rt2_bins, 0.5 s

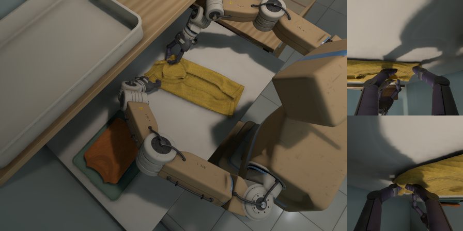R 619 -28 14, 28 61 -74, -91 42 0, 1, tips 0 -11 144, 0 6 143. L 613 102 16, 26 -62 -74, 92 39 -1, 33, tips 0 25 146, 0 -25 146. Base. Camera 194 380 826, 27 -24 -93, -78 -63 -6

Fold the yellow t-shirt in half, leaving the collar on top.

0 128 128 128 128 128 128 255 128 128 128 128 128 128 125 127 127 128 128 128 255 128 114 123 128 146 121 128 128 128
